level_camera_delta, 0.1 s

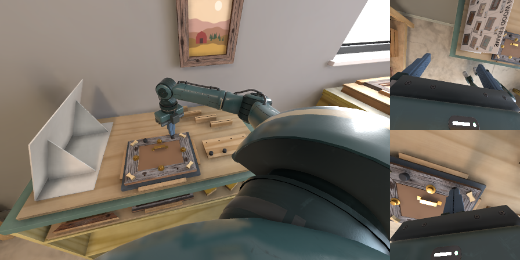R -104 448 485, -2 100 1, 73 1 68, 0. L -580 108 138, -7 94 33, 98 1 20, 110. Base. Head -45 42. Camera 522, 0 67 74, 100 0 0

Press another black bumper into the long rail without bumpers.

R500498501500500500505 L500500500 B500500500 E501500
